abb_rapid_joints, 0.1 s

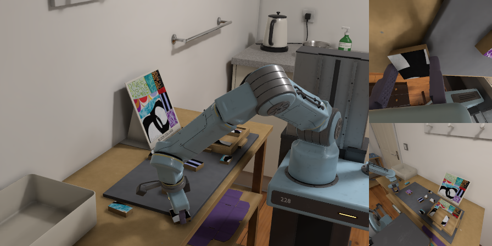R joints 8 58 -48 107 21 56 141, 379 -320 34, -32 0 -95, -71 -66 24, 50. Torso joints 546. Camera 1424 166 757, -85 -38 -37, -42 91 3
MoveAbsJ [7.9,57.9,-47.5,107.3,21.0,56.0,141.0], vmax, fine, tool0;
g_MoveTo 49.7;
Set_torso [546.3];

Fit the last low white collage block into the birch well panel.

g_MoveTo 39.7;
